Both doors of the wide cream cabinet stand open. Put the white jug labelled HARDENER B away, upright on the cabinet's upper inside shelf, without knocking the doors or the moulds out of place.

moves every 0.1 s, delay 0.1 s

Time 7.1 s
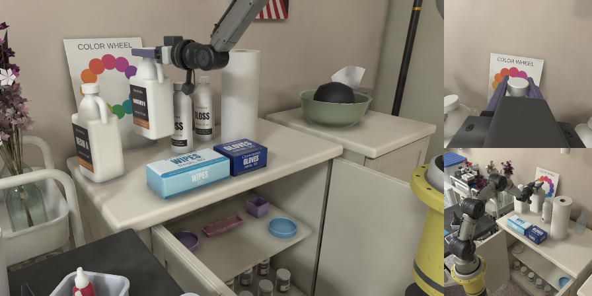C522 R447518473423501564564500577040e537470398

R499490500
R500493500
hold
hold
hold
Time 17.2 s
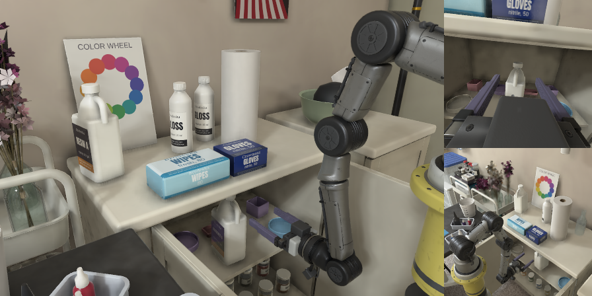C522 R529622439441500580580500559079e558550399

done
